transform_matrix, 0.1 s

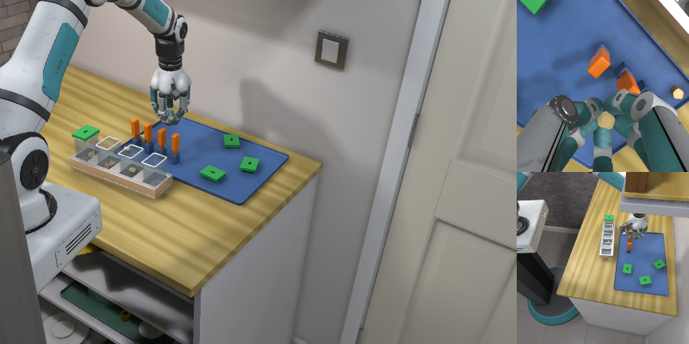R 673 21 125, 1 -1 -100, 32 95 -1, 12, tips 0 -12 148, 15 -5 148, 10 13 148, -8 11 148, -11 -3 147. Base. Camera -540 -638 894, 79 26 -56, 36 -93 8
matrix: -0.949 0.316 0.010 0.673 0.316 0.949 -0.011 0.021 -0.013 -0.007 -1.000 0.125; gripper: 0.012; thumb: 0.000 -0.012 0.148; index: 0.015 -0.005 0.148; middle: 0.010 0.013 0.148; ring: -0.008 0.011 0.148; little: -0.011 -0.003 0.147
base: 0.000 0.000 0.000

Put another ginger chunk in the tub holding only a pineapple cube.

matrix: -0.949 0.317 0.005 0.625 0.316 0.949 -0.011 0.031 -0.008 -0.009 -1.000 0.129; gripper: 0.000; thumb: 0.000 -0.004 0.143; index: 0.005 -0.001 0.142; middle: 0.003 0.004 0.143; ring: 0.000 0.003 0.142; little: -0.002 -0.001 0.143
